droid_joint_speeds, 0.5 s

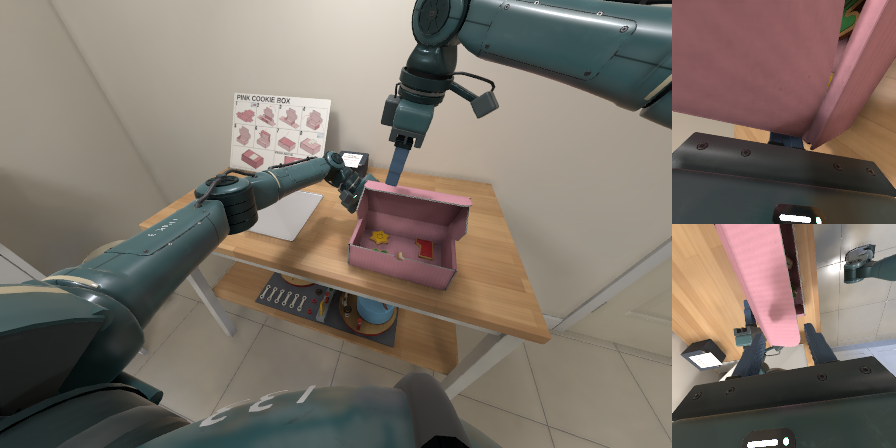R joints 112 5 -90 67 108 -92 -25, 503 44 258, 9 12 -99, -100 2 -9, 55. L joints 79 17 -86 36 136 -71 4, 629 54 51, -2 -79 -61, 1 61 -79, 0. Torso joints 308. Base. Head 19 40. Camera 110 27 445, 73 24 -64, 32 -95 0

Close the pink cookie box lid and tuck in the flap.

[-0.09, -0.26, 0.01, -0.71, 0.01, -0.17, -0.40, 0.50, 0.00, 0.00, 0.00, 0.00, 0.00, 0.00, 0.00, 1.00, 0.000, 0.000, 0.000, 0.000, 0.00, 0.00]
